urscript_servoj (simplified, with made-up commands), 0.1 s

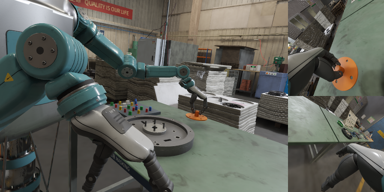R joints 19 11 -11 121 6 -96 15, 473 -206 137, 0 0 -100, 100 0 0, 96, tips 15 -12 123, 21 106 124, 4 106 125. L joints 43 39 -4 52 40 -58 -12, 582 541 82, 0 0 -100, -99 -17 0, 15, tips 16 -32 124, 24 -63 125, 7 -60 125. Torso joints 352. Base. Camera 552 -429 342, -26 94 -21, 96 28 9
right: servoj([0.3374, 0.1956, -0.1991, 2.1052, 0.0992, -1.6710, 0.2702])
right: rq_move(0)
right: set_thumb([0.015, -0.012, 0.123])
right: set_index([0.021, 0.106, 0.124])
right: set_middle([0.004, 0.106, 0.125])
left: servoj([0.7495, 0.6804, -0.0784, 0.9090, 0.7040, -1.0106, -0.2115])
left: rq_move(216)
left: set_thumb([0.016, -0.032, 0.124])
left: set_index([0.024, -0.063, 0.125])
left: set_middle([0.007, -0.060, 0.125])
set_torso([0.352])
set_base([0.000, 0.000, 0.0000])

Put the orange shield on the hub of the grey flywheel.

left: servoj([0.7653, 0.7175, -0.0722, 1.0096, 0.7023, -1.1185, -0.1606])
left: rq_move(254)
left: set_thumb([0.016, -0.042, 0.121])
left: set_index([0.023, -0.058, 0.124])
left: set_middle([0.006, -0.054, 0.122])
